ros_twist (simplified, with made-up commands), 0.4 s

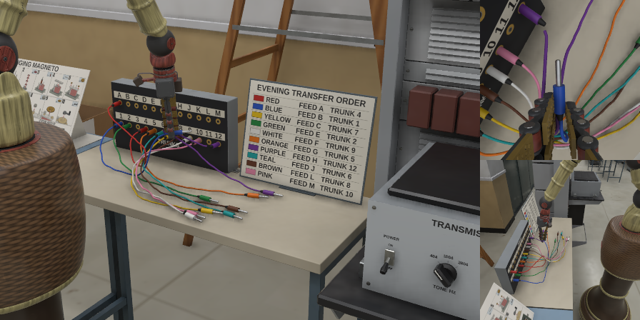R 633 75 163, 11 2 -99, -72 -68 -9, 12. Base. Camera -647 -1321 803, 70 61 -36, 66 -75 -1

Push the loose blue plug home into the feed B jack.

twist: {linear: {x: 0.029, y: 0.027, z: -0.002}, angular: {x: -0.15, y: -0.03, z: 0.18}}
gripper: {position: 0.000}
cmd_vel: {linear: {x: 0.002, y: -0.003}, angular: {z: -0.010}}
